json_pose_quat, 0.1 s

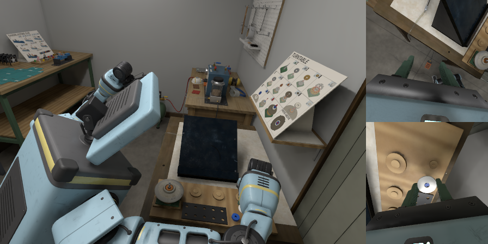R 582 -374 73, 0 -1 -100, -27 -96 1, 45. L 484 272 281, 38 -19 -91, -42 -91 1, 65. Base. Camera 26 -570 756, 58 64 -51, 77 -63 8
{"right": {"position": [0.582, -0.374, 0.073], "rotation": [0.003, 0.991, -0.135, -0.002], "gripper": 0.045}, "left": {"position": [0.484, 0.272, 0.281], "rotation": [0.050, 0.953, -0.211, 0.212], "gripper": 0.065}, "base": [0.000, 0.000, 0.000]}

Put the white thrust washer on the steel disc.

{"right": {"position": [0.554, -0.335, 0.094], "rotation": [0.002, 0.991, -0.135, -0.005], "gripper": 0.037}, "left": {"position": [0.484, 0.272, 0.280]}}
